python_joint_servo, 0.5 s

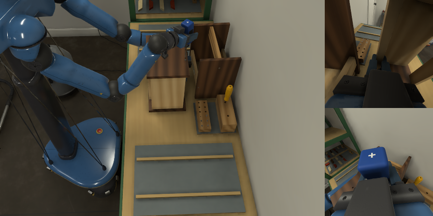R joints -9 39 109 35 -83 -20, 674 7 433, 65 68 -33, 73 -69 2, 46. L joints 0 41 44 73 -87 -95, 662 5 137, 3 -96 -29, -100 -3 -1, 15. Torso joints 715. Base. Camera 526 -1026 1278, 1 59 -80, 100 -2 0
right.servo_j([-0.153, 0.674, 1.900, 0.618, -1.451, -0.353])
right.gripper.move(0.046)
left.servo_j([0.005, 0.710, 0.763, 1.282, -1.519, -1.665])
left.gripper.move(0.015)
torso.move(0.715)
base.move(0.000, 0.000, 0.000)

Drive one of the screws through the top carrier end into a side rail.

right.servo_j([-0.157, 0.653, 1.882, 0.608, -1.432, -0.353])
right.gripper.move(0.037)
left.servo_j([0.004, 0.714, 0.755, 1.284, -1.516, -1.665])
left.gripper.move(0.000)
torso.move(0.714)
